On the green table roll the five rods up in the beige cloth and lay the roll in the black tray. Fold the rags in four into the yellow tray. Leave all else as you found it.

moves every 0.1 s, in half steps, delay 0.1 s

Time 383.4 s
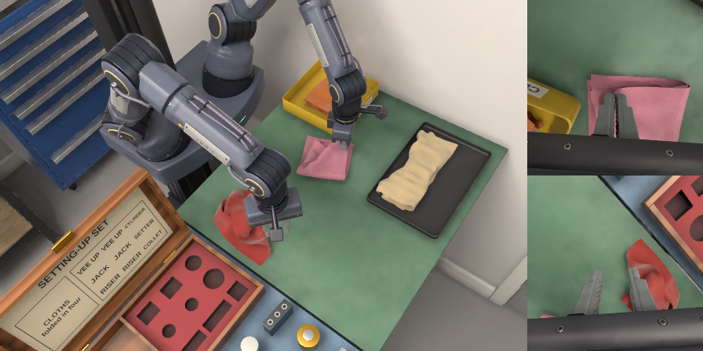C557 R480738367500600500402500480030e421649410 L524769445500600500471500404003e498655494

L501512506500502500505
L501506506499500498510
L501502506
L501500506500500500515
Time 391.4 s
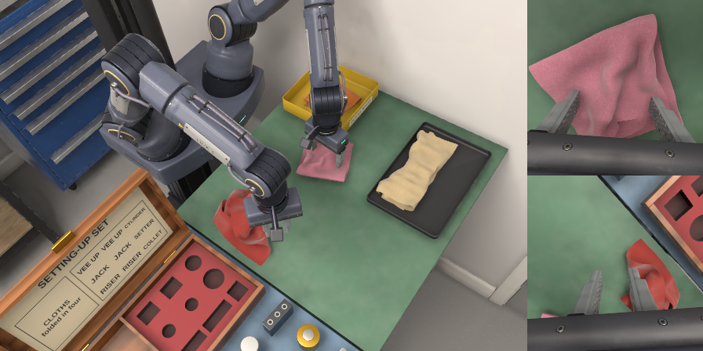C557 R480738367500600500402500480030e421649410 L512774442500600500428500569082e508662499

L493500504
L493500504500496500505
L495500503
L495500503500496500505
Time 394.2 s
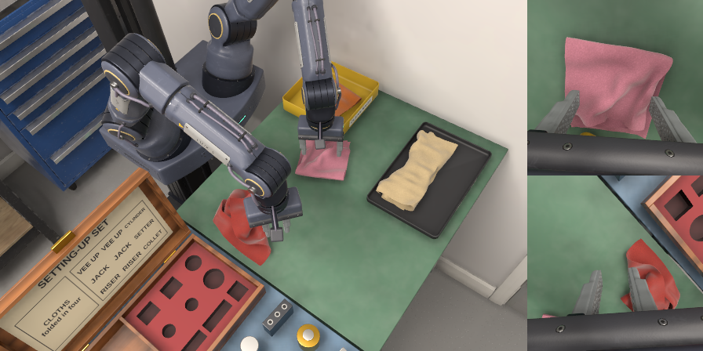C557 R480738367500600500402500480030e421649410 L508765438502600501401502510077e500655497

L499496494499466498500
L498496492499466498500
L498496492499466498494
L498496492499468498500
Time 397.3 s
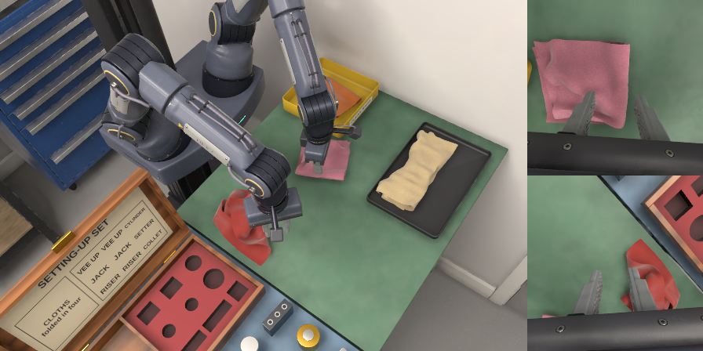C557 R480738367500600500402500480030e421649410 L507762428504600506470507405046e486654483

L495520499506496499500
L493526497507496500500
L493530497507496500500
L495528499507496500500
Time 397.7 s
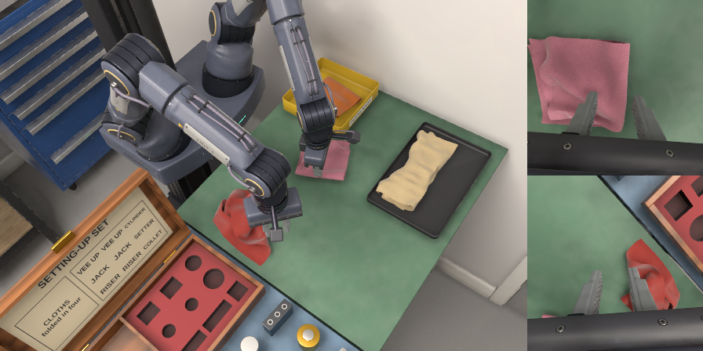C557 R480738367500600500402500480030e421649410 L507767427504599509472510404041e486658478

L496524500
L497520502503498501500
L500518504
L500516504
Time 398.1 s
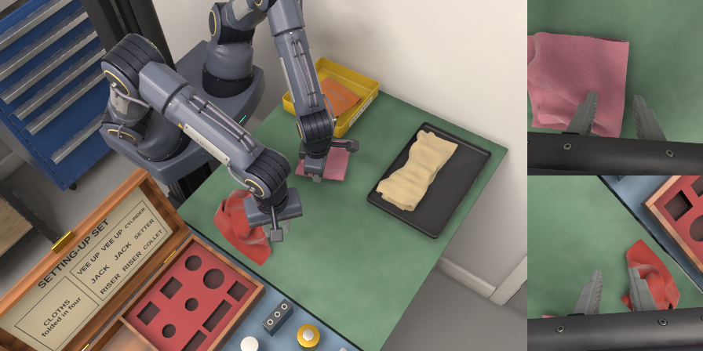C557 R480738367500600500402500480030e421649410 L506771427504599513474513404041e486660475

L500514504
L499514503500500500495
L499510503
L499506503
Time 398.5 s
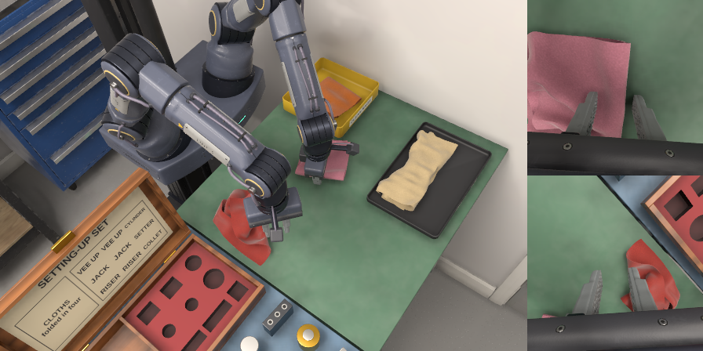C557 R480738367500600500402500480030e421649410 L506774427503599513474513404041e487662473

hold
L500504504500500500500
hold
hold
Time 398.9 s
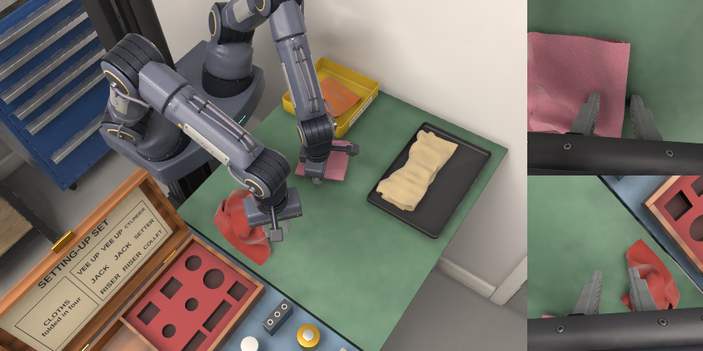C557 R480738367500600500402500480030e421649410 L506775427503599512474513404036e487662473

hold
hold
L500504504502500499496
hold
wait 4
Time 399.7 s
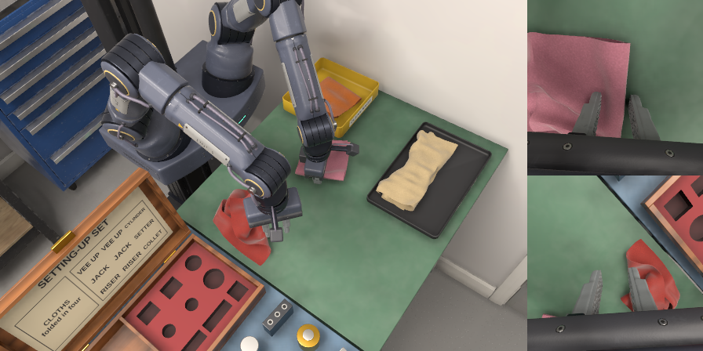C557 R480738367500600500402500480030e421649410 L506775427503599512474513404032e487662473

L501504506502500499496
hold
L501504506500500500495
hold
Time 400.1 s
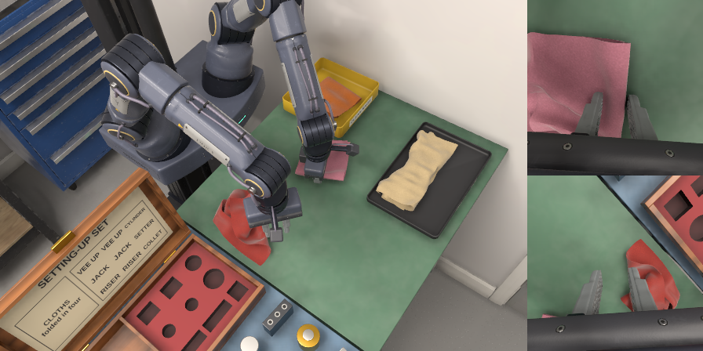C557 R480738367500600500402500480030e421649410 L506775427503599512474513404029e487662473

L500502507
hold
L500502507502500499495
hold
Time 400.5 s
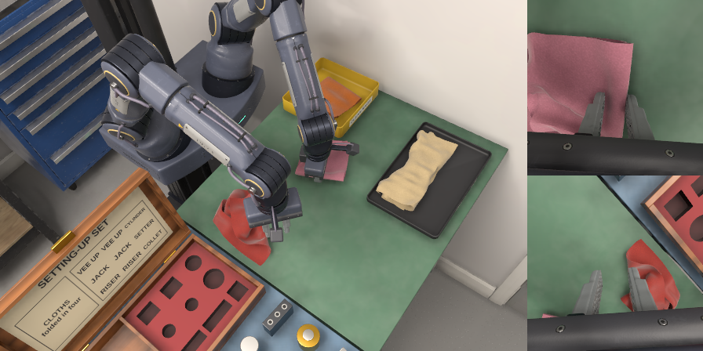C557 R480738367500600500402500480030e421649410 L506775427503599511474512404024e487661474

L500502504
hold
L500502504502500499495
hold
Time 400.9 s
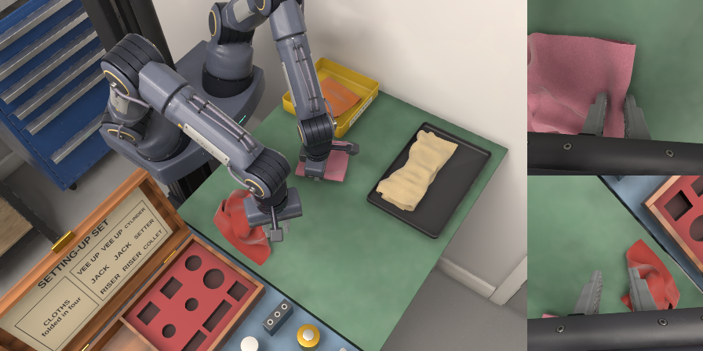C557 R480738367500600500402500480030e421649410 L506775428503599512474513404016e487661474

hold
hold
L500502504500500500496
hold
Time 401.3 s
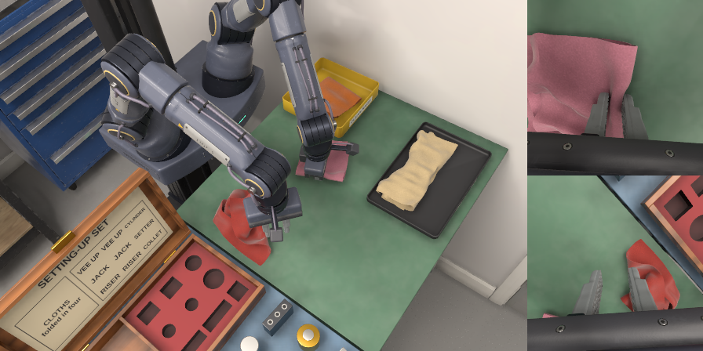C557 R480738367500600500402500480030e421649410 L506775428504599513474513404013e487661473

hold
hold
L499502503500500500496
L499502503500500500504
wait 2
L500502504500500500490
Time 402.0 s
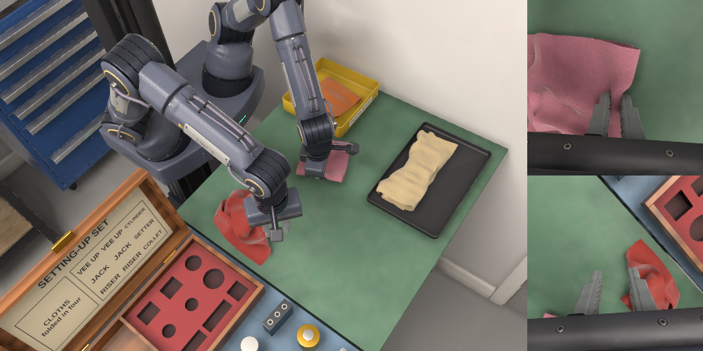C557 R480738367500600500402500480030e421649410 L506775428504599513474513404012e487661473

hold
L499502505498500501495
L499502505498500501495
L499502505500500500495
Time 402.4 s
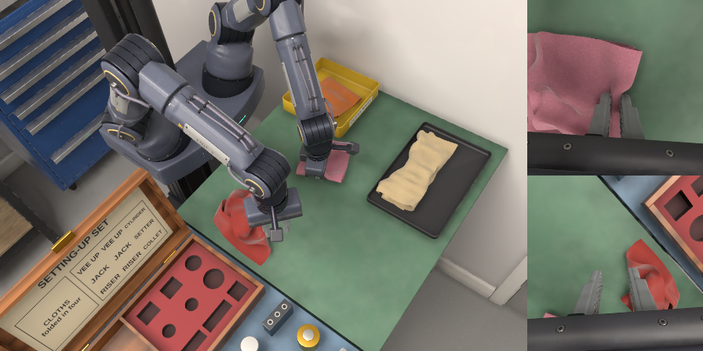C557 R480738367500600500402500480030e421649410 L507775428504599512474513404011e487661474

L499502503
hold
hold
hold
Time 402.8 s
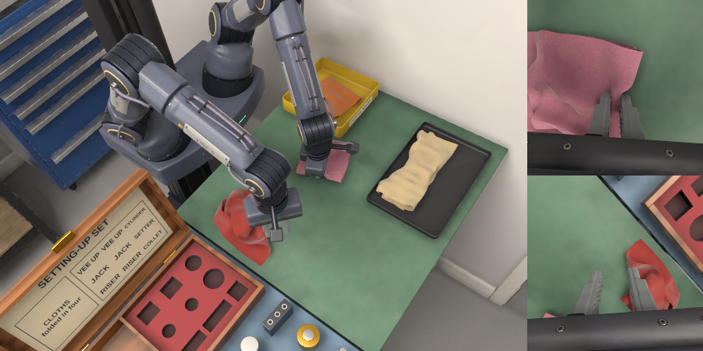C557 R480738367500600500402500480030e421649410 L507775428504599513474513404011e487661474

hold
L499500503
L499496503501500502500
L500488504503500501500
L500482504
L499476505503502498500
L499474505505502497500
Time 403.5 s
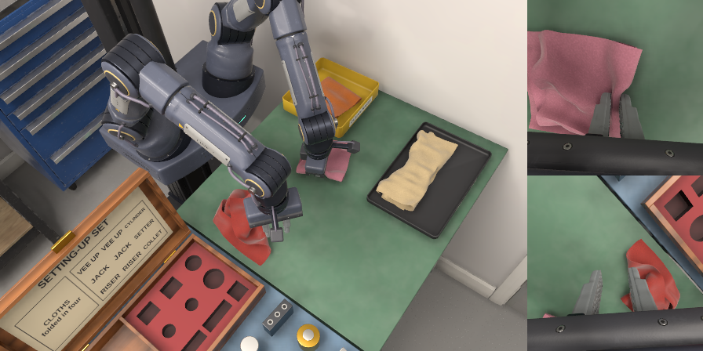C557 R480738367500600500402500480030e421649410 L507773429504599514474515404010e486661474

L500472507508502498500
L502468511508504498500
L504464514510504497500
L503460517511506496500
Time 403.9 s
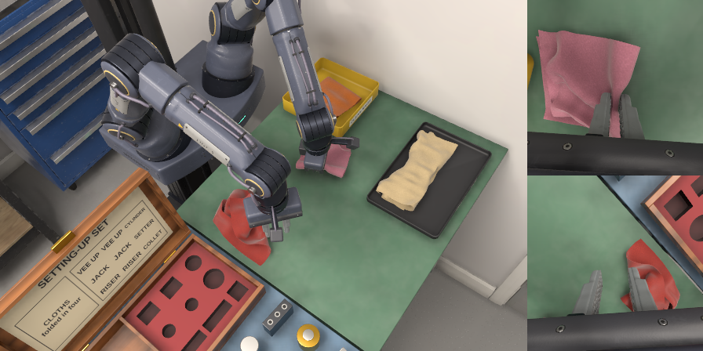C557 R480738367500600500402500480030e421649410 L507767430506598519472520406010e484658476

L504460519512506497500
L504460519512506497500
L504462519512506497500
L502460520511508496500
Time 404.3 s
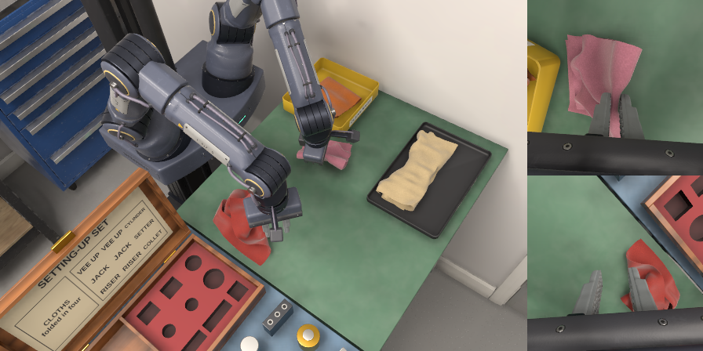C557 R480738367500600500402500480030e421649410 L508760433509596526470527409010e482656477

L502458522511508496500
L501456525510508497500
L501456525507508496500
L500454528505510497500
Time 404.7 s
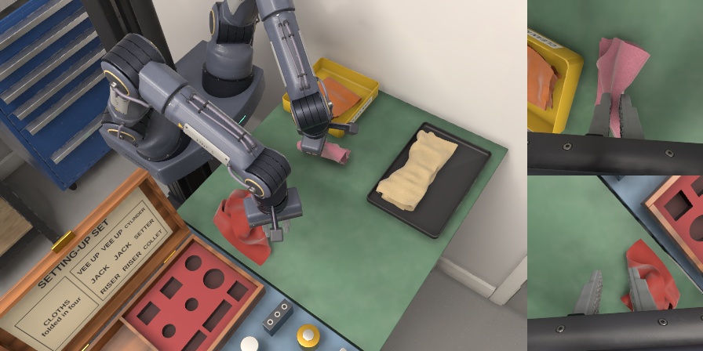C557 R480738367500600500402500480030e421649410 L509750438513593533465536413010e479652481

L500456528506510499500
L500454528506510499500
L499458526505508497500
L501462525505508497500
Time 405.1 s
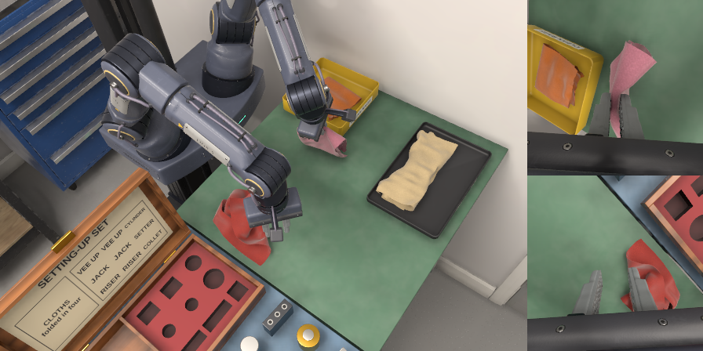C557 R480738367500600500402500480030e421649410 L509742443517592535460539417010e478648486

L501470521505506497500
L499478514503504498500
L500488507
hold
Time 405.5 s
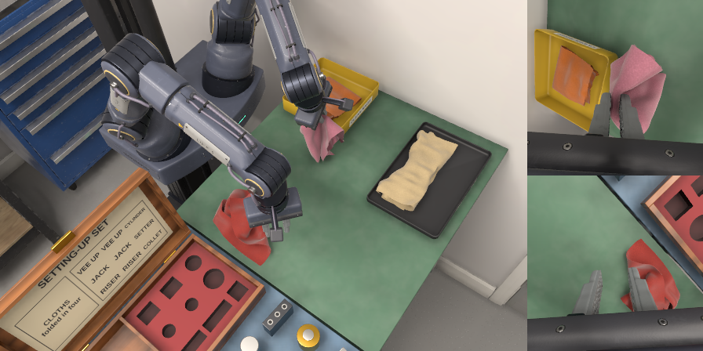C557 R480738367500600500402500480030e421649410 L509736446520591537457542420010e476646490

hold
hold
hold
hold
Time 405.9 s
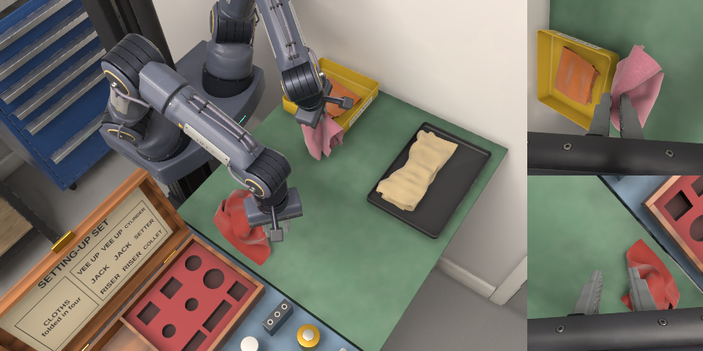C557 R480738367500600500402500480030e421649410 L509736446520591537457543420010e476646491

hold
hold
hold
hold
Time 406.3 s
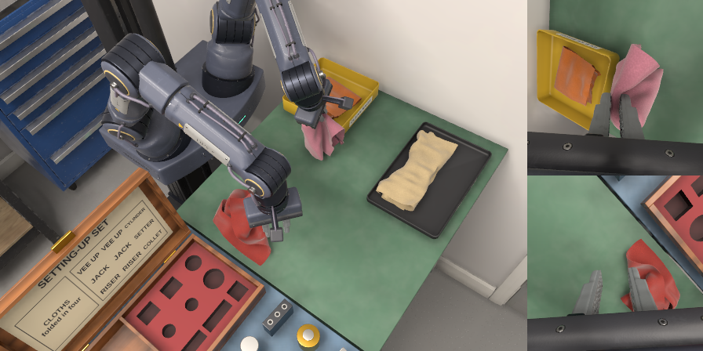C557 R480738367500600500402500480030e421649410 L509736446520591537457542420010e476646491

hold
hold
hold
R502498503502504499500 L500494500499506503500
R506496506505508497500 L501490497498510504500
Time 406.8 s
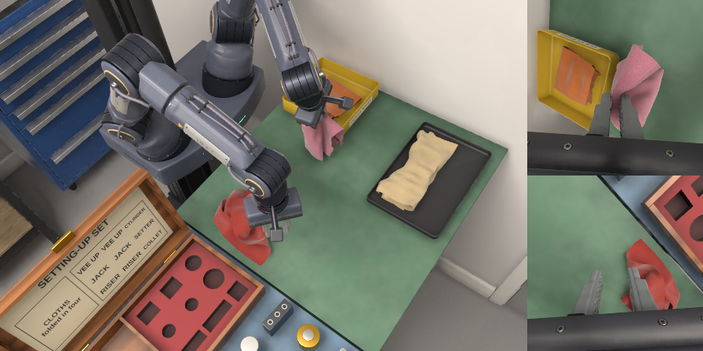C557 R480738367500600500402500480030e421649410 L509736446520591537457542420010e476646491

R511494510513514494500 L502482492495518508500
R514494512519518493500 L504476488493524511500
R517494513521522492500 L506470487491528512500
R520494514523522491500 L506470487493528511500
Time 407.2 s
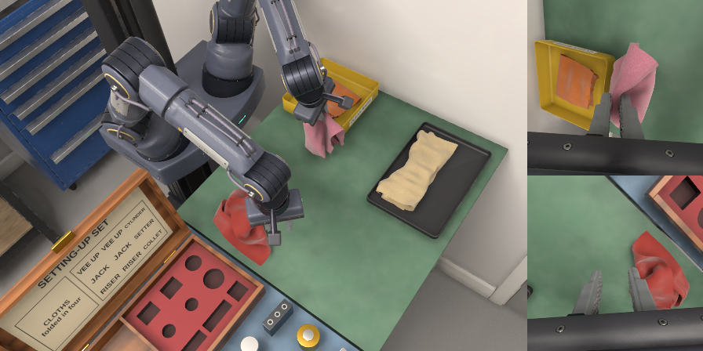C557 R482737369504599510401505490030e422651408 L510732444519593531444537426010e478644495

R520492514523524491500 L505468485494532513500
R518494515523524491500 L505470485492530514500
R521494515524524490500 L505470485492530514500
R521494515524524490500 L505470485491530512500
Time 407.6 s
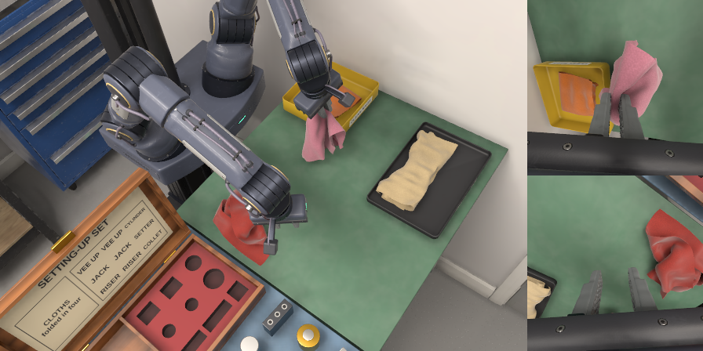C557 R486736371512597522401511506030e422653405 L511727441517596524428528437010e479644498

R520494514523524491500 L505470485491532512500
R520492514523524491500 L507470484491532512500
R518492515524524490500 L507470484493532511500
R518492515524524490500 L506472482492532510500
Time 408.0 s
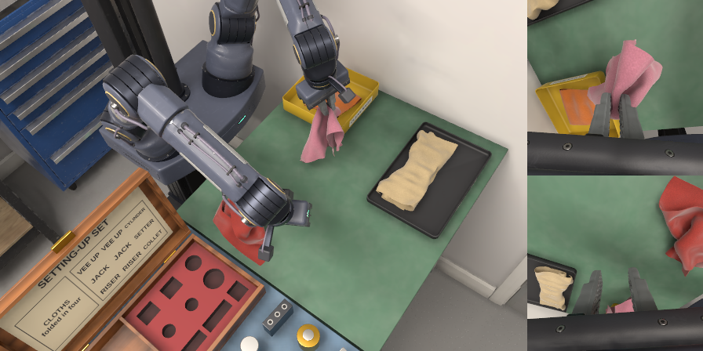C557 R490735374523591535404515525030e421654402 L513721438512598515414518453010e482643502

R518494515524522490500e500508488 L504474484492532507500
R519494516526518489500 L505474485491532505500
R517496520528516488500 L505474485490532506500
R516496523529512487500 L506472482491532508500
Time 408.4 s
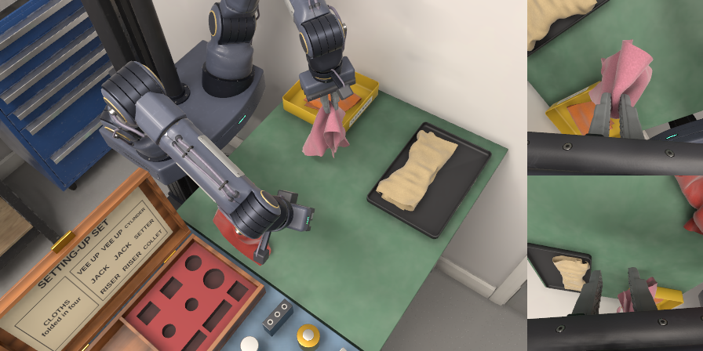C557 R495734377537580548411515544030e420657398 L514715434509599506403510476010e484644504

R514498524528510485500 L504474484492532507500
R516498526530508484500 L506474482492534507500
R514496524530508484500 L505474485490534506500
R514496524530508484500 L505474485490532506500
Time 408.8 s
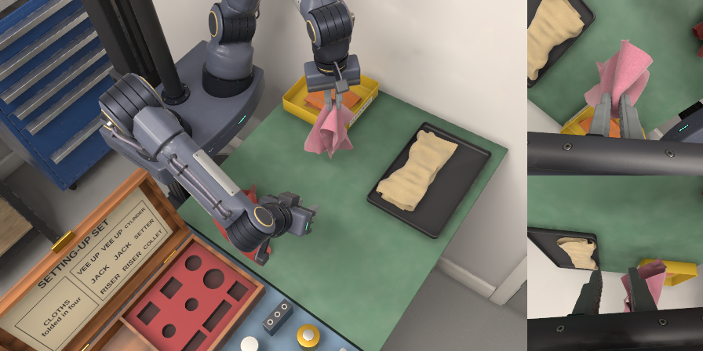C557 R498734381547566558416514552030e419659394 L515710430505600499400505496010e486645504

R514496524530510484500 L505474485490532506500
R516498526531510486500 L506474482491532508500
R514498524531508486500 L506474482492532507500
R514496524530508484500 L504474484492532507500
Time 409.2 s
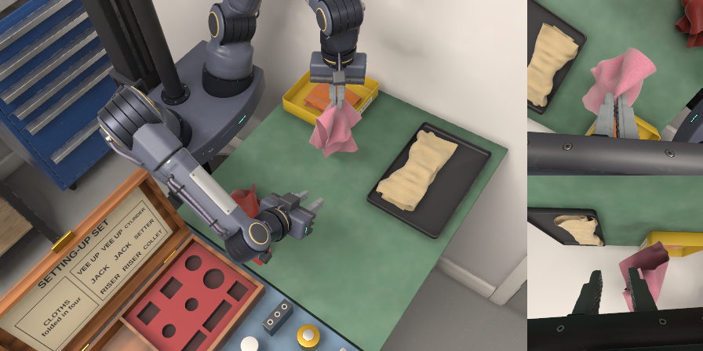C557 R501734385557547567421510560030e418663389 L517705427499600492402500519003e489646505

R514496524528508485500 L505474485491532505500
R514496524528510485500 L503476486491530505500
R514498524528508485500 L503480489493524504500
R512498521527508486496 L503486493496516505500
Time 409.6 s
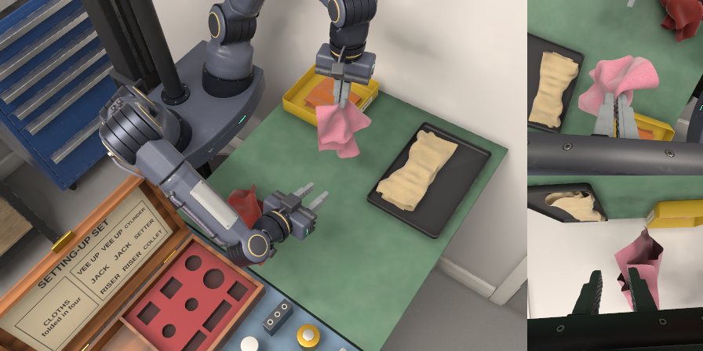C557 R505733390565526571425505566030e418668385 L518700423492599488409498541003e492648502

R510498517522506489500 L501492497497510502500
R507496512515504493500
hold
hold
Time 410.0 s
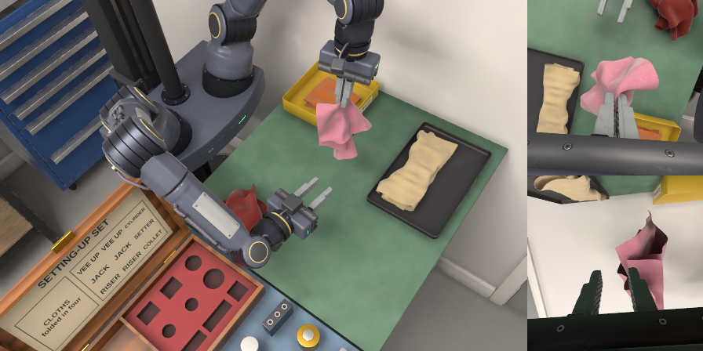C557 R507733393570510571429500570026e418672381 L518698422489598486412497548003e493649501

hold
hold
hold
hold
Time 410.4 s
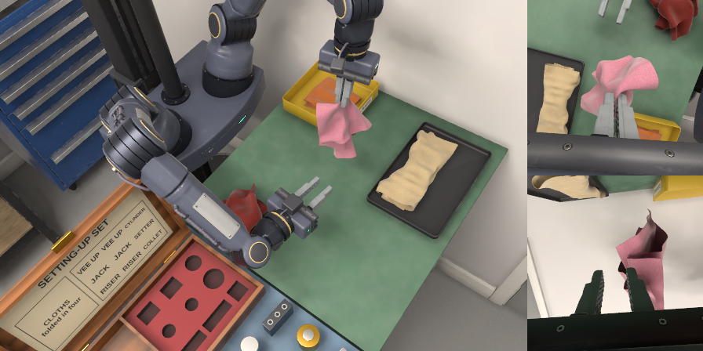C557 R507733393570509571429500570026e418673381 L518698422489598486412497548003e493649501

hold
R500500504
hold
hold
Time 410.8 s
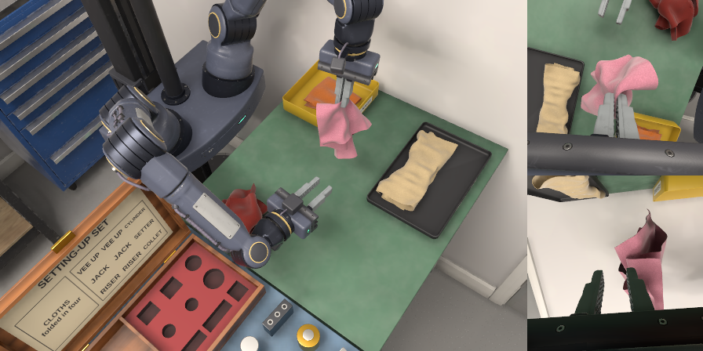C557 R507733393570509571429500570026e418673381 L518698422489598486412497548003e493649501

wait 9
R498496504 L499498503501498502500
R497494507500502500500 L499498503501496502500
R499488510500504500500 L498500501501492502500
R498486513500504500500 L498500501500488500500
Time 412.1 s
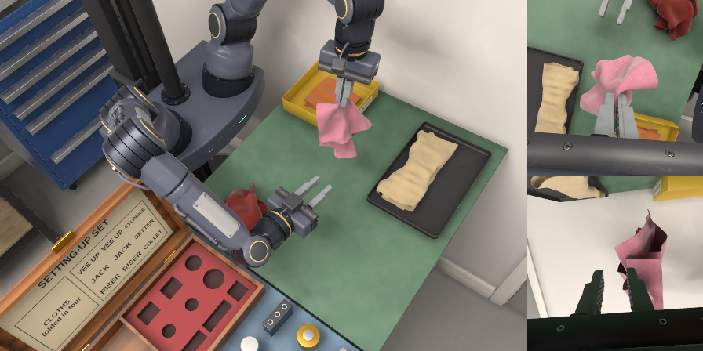C557 R507733394570509571429500570026e418672381 L518698422489598487412496547003e493649501

R499484514500506500500 L499498503501486502500
R499484514499506498500 L499498503501484502500
R498484515500506500500 L499498503501484502500
R498482515500506500500 L498498501501484502500
